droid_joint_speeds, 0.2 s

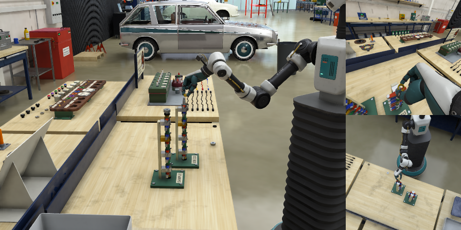R joints 40 15 91 -19 -96 79, 590 -415 1116, 49 6 -87, 13 -99 0, 9, tips 16 28 124, 16 59 125, 7 44 68, -10 41 61, -21 40 55. Torso joints 411. Base. Camera 1513 1022 1587, -48 -82 -32, -86 51 -1

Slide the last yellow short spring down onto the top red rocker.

[0.01, 0.00, -0.10, 0.00, 0.09, 0.03, 1.00, 0.000, 0.000, 0.000, 0.000, 0.000, 0.000, 0.000, 0.000, 0.000, 0.000, 0.000, 0.000, 0.000, 0.000, 0.000, 0.000, 0.000, 0.000, 0.00]
